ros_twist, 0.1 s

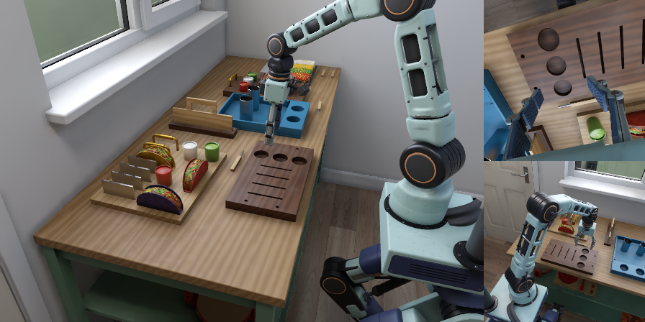R 443 -225 123, 4 0 -100, 1 100 0, 88. Base. Camera 256 840 707, 22 -81 -54, -96 -27 2

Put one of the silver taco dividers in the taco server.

twist: {linear: {x: 0.191, y: 0.121, z: 0.029}, angular: {x: -0.04, y: -0.25, z: -0.03}}
gripper: {position: 0.048}
cmd_vel: {linear: {x: 0.000, y: 0.000}, angular: {z: 0.00}}
